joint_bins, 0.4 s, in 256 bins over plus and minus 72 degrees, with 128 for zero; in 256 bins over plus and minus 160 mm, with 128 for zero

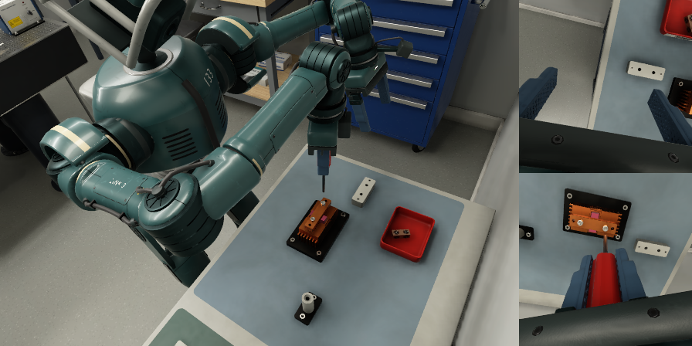R joints 105 4 -81 88 -75 101 -120, 390 58 203, 0 -1 -100, -43 90 -1, 24. L joints 93 70 -71 128 -92 96 57, 400 276 176, 32 0 -95, 1 -100 0, 102. Torso joints 376. Base. Camera 622 -361 704, -48 49 -73, 80 58 -13

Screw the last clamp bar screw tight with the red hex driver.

123 129 124 132 123 123 128 0 128 128 128 128 128 128 128 237 128 128 128 128
